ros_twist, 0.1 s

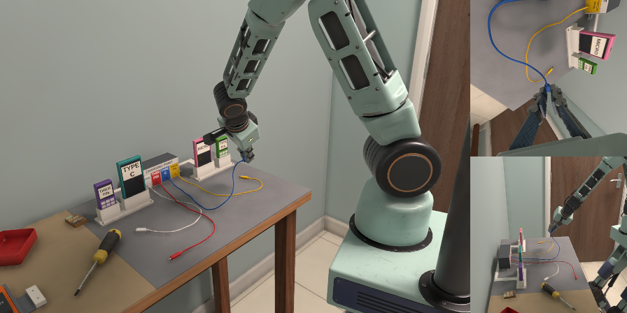R 456 -212 125, 20 -60 -77, 86 -27 43, 11. Camera -30 671 574, 47 -78 -41, -87 -49 -4

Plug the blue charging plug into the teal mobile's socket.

twist: {linear: {x: 0.182, y: 0.073, z: 0.142}, angular: {x: 0.26, y: -1.25, z: -0.61}}
gripper: {position: 0.000}
